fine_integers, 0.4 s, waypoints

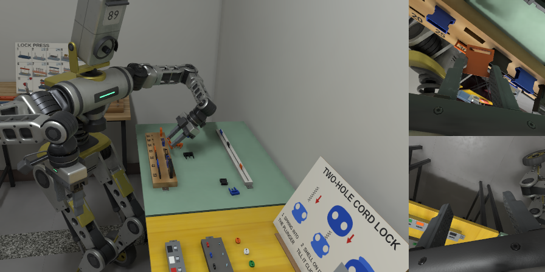R 381 -410 222, 0 0 -100, -98 17 0, 70. L 238 232 85, -52 -45 -73, 83 -49 -28, 36. Base. Camera 995 -867 790, -43 78 -45, 86 51 7
38056,-40994,22220,20184,-24058,69,7000,23783,23166,8454,23724,15257,-11107,3567,0,0,0

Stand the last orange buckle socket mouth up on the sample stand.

38059,-40994,22220,20184,-24055,78,7000,20893,23510,7768,24191,9239,-10468,63,4,5,3
